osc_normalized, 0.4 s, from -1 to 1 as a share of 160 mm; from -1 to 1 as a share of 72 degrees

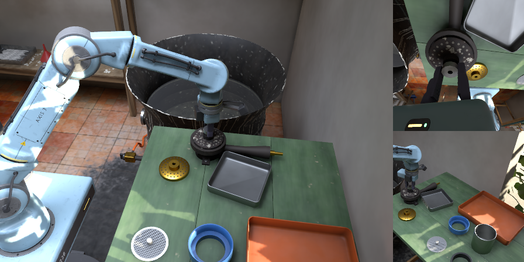R 557 278 98, 0 -1 -100, 33 -94 1, 28. Camera 613 -446 759, -10 73 -67, 99 13 0

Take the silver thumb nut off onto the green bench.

[0.008, 0.006, 0.002, 0.001, -0.001, 0.123, 0.99]
